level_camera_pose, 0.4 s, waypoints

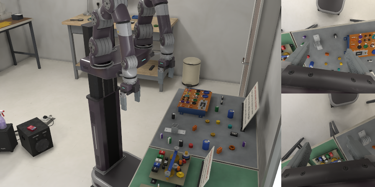R -60 692 1181, 0 100 0, 61 0 79, 94. L 133 650 1382, 0 100 0, 61 0 79, 94. Base. Camera 938, -1 47 88, 100 1 0
R485673545500600500561500579094 L533663595500600500561500579094 B500500500

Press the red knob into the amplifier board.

B583463364
